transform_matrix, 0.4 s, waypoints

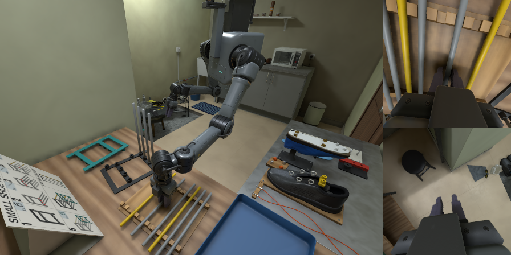R 353 -207 45, 30 0 -96, 21 -98 6, 24. L 524 516 18, 1 0 -100, 61 -79 1, 23. Base. Camera 585 985 644, -29 -81 -51, -95 32 3
right matrix: 0.932 0.211 0.295 0.353 0.221 -0.975 0.001 -0.207 0.288 0.064 -0.955 0.045; gripper: 0.024
left matrix: 0.794 0.607 0.008 0.524 0.607 -0.794 -0.002 0.516 0.005 0.007 -1.000 0.018; gripper: 0.023
base: 0.000 0.000 0.000

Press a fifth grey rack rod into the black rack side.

right matrix: 0.932 0.211 0.295 0.352 0.221 -0.975 0.001 -0.207 0.288 0.064 -0.955 0.045
left matrix: 0.795 0.607 0.008 0.524 0.607 -0.795 -0.001 0.516 0.006 0.006 -1.000 0.018; gripper: 0.000
